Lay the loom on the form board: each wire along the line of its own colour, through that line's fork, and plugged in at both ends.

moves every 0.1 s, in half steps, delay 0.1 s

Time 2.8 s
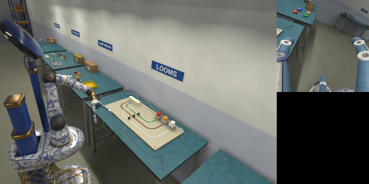C528 R442696515548536420412512453142t500418647i571541647m429541647e347635536

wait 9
R500498500
R500492500t500506500i495497500m505497500
R500486500t500512500i490494500m510494500
Rt500511500i490494500m510494500
Rt500509499i491495499m509495499
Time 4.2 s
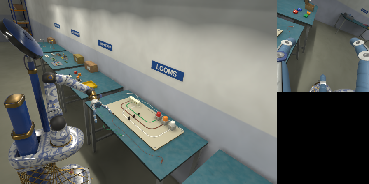C528 R442695515548536420412512453135t500424647i565538647m435538647e347634535

Rt500506500i491495500m509495500
Rt500505500i490495500m510495500
Rt500506500i490494500m510494500
R500498500t500507500i490494500m510494500
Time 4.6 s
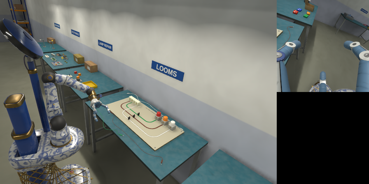C528 R442694515548536420412512453107t500435647i552530647m448530647e347634535

R500492500t500508500i490494500m510494500e500494500
R500482500t500508500i490494499m510494499e500482500
R501470499t500508500i490494495m510494495e500470500
R501460499t500508500i490494491m510494491e499462499
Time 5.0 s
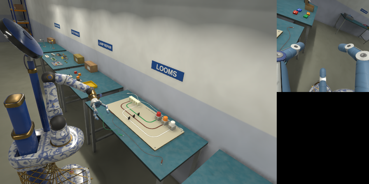C528 R442693515548536420412512453085t500444647i541524647m459524647e347633535

R500448500t500508500i489494487m511494487e497456494
R499448501t500511496i490494491m510494491e499454496
R500452500t500512492i491495495m509495495e500454497
R501454499t500512488i497498498m503498498e500456500
